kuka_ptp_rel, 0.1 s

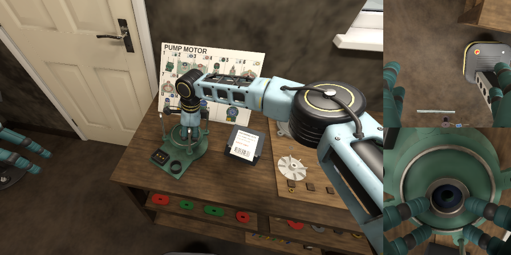R joints 93 1 -108 60 102 -76 59, 532 21 66, 0 0 -100, 100 -4 0, 35, tips 19 -26 111, 19 26 110, -19 26 110, -19 -26 110. L joints 129 102 -101 129 -79 115 -60, 303 401 240, 1 0 -100, 0 -100 0, 112, tips 19 66 131, 19 -66 131, -19 -66 131, -19 66 131. Torso joints 619. Base. Head 2 48. Camera 131 5 557, 66 2 -75, 3 -100 0

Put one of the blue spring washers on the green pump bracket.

R: PTP_REL {A1 1.22, A2 0.35, A3 0.67, A4 0.57, A5 0.55, A6 -1.12, A7 0.15}
R: GRIP(36.6)
L: PTP_REL {A1 0.03, A2 0.05, A3 0.04, A4 0.05, A5 0.03, A6 0.05, A7 0.01}
